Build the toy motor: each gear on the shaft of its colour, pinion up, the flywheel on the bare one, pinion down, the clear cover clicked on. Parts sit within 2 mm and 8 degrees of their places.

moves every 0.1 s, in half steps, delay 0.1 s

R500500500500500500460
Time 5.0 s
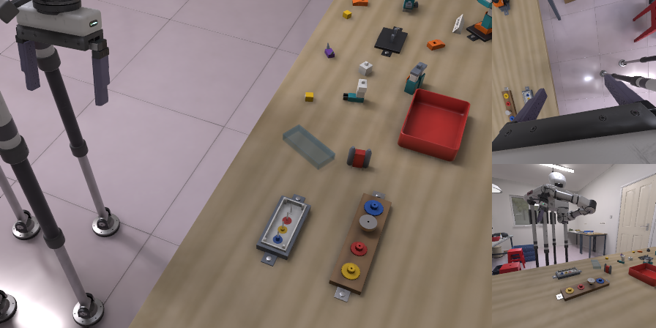C549 R434635402494595468407506535110e494606487

R511504500497500501460
R527510497497498501460
R553520494495498502500
R580532491490496505460
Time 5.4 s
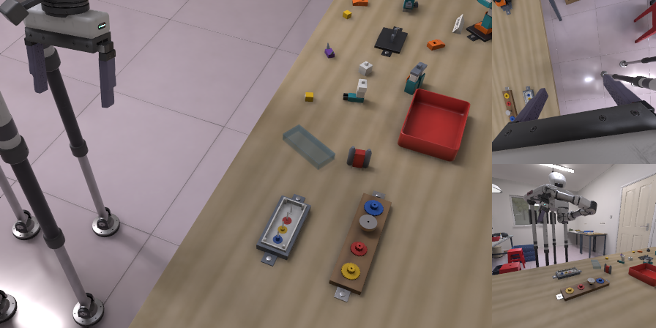C549 R438636402494594467406506534099e495608489

R601540490487496506460
R614542490487494506460
R617544489487494506470
R617546489485494505500e488580551
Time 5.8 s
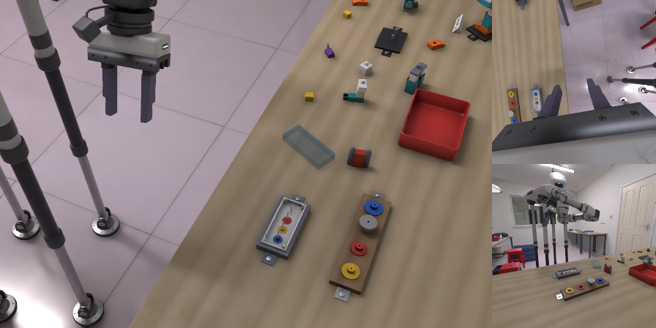C549 R459645399491591459405504531041e495621502

R619546488485494505500
R619544488485494505500
R619544488485494505500
R619544488485494505500
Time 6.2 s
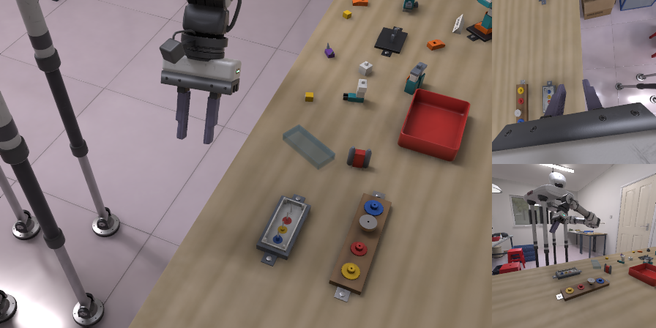C549 R484655397488585449404502527033e493636511

R619544488484494503500
R619544488484494503500
R619544488486496503500
R619542488485496505500
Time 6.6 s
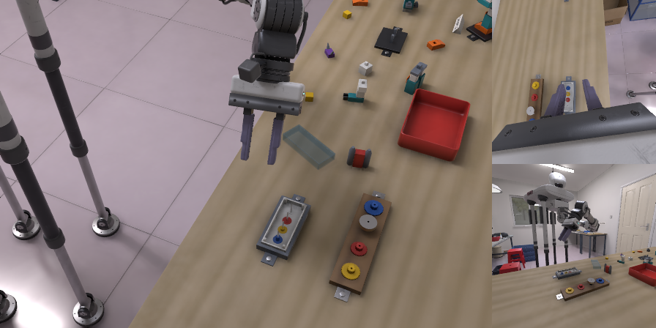C549 R510664394487579440403502523033e490646512

R619542488484494503500
R618544485484494503500
R616550485486494503500
R609558482486494503500
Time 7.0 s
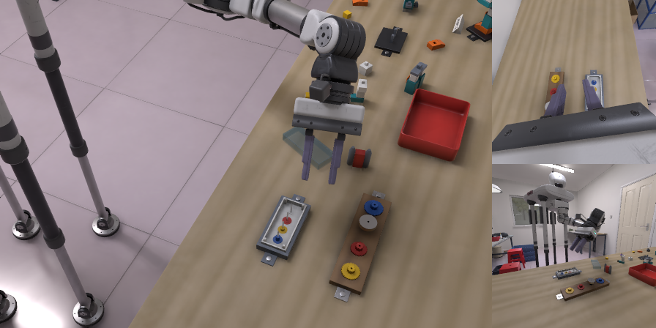C549 R534674392486571431402500520033e490651505

R582562479489496502500
R547562476
R518548479498498499500
R505530485
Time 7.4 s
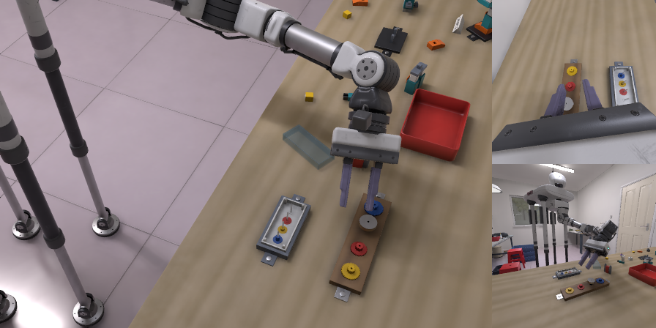C549 R549688388486567427402499518033e491654493

R500514494
hold
hold
hold
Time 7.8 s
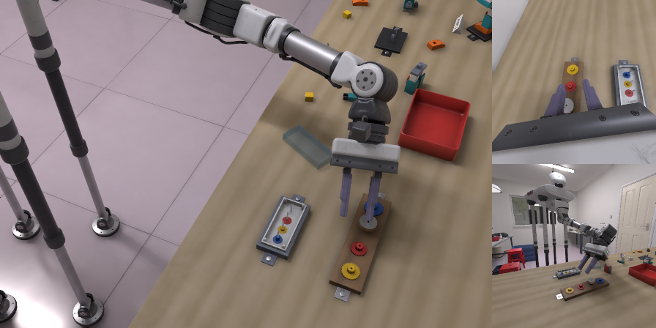C549 R549691386487567427402500517033e490656491

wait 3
R507516488498500499491
R511534476
R512550466
R512552466
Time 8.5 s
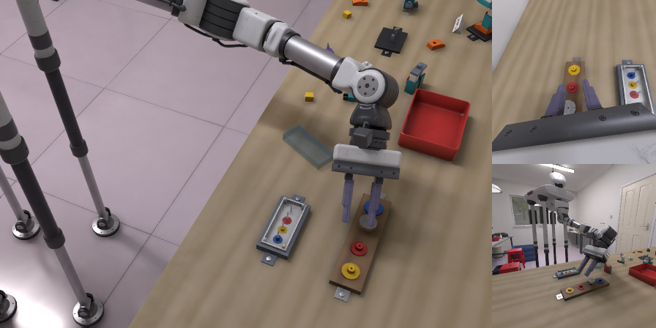C549 R550694384487566426402500517025e490656488

R507542475
R503526486
R502512494
hold
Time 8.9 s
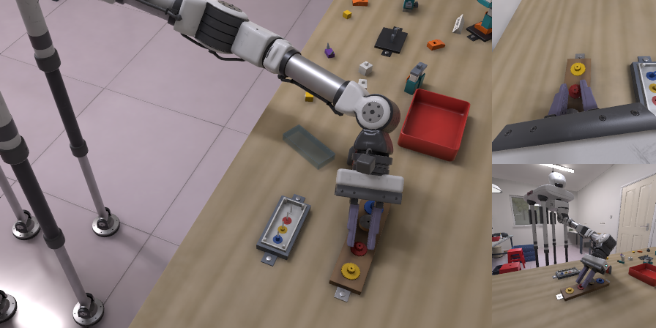C549 R552703379487566426402500518024e489657479

R500500500
hold
R499500502500500500476
hold
R500500500
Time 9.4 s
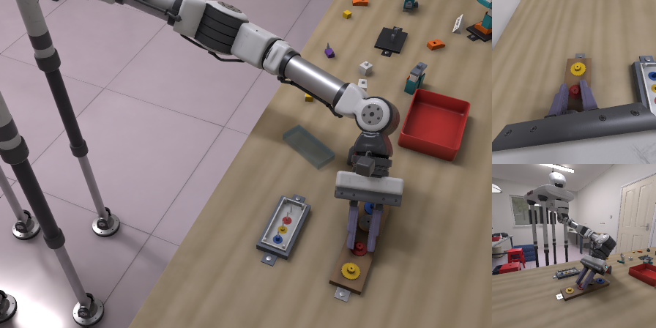C549 R551703378487566426402500517024e489657479

hold
hold
hold
hold
